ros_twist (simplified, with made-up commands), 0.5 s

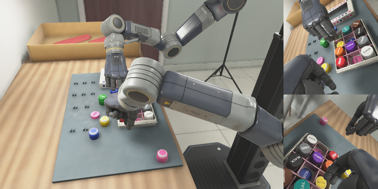R 542 4 68, 0 7 -100, 0 100 7, 15, tips 15 32 124, 24 62 125, 6 61 125, -10 40 66, -21 39 59. L 544 196 95, 0 0 -100, -30 95 0, 0, tips 15 -37 124, 16 -56 126, 6 -44 74, -10 -40 66, -21 -39 60. Base. Camera 591 648 513, -15 -80 -57, -99 17 3

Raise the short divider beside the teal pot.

right_twist: {linear: {x: 0.001, y: 0.000, z: -0.055}, angular: {x: -0.01, y: -0.02, z: 0.06}}
right_gripper: {position: 0.010}
right_thumb: {thumb_x: 0.000, thumb_y: 0.008, thumb_z: 0.001}
right_index: {index_x: 0.000, index_y: -0.006, index_z: -0.001}
right_middle: {middle_x: 0.000, middle_y: -0.009, middle_z: 0.001}
right_ring: {ring_x: 0.000, ring_y: 0.000, ring_z: 0.000}
right_little: {little_x: 0.000, little_y: 0.000, little_z: 0.000}
left_twist: {linear: {x: 0.000, y: 0.000, z: 0.000}, angular: {x: 0.00, y: 0.00, z: 0.00}}
left_gripper: {position: 0.001}
left_thumb: {thumb_x: 0.000, thumb_y: 0.000, thumb_z: 0.000}
left_index: {index_x: 0.000, index_y: 0.000, index_z: 0.000}
left_middle: {middle_x: 0.000, middle_y: 0.000, middle_z: 0.000}
left_ring: {ring_x: 0.000, ring_y: 0.000, ring_z: 0.000}
left_little: {little_x: 0.000, little_y: 0.000, little_z: 0.000}
cmd_vel: {linear: {x: 0.000, y: 0.000}, angular: {z: 0.000}}
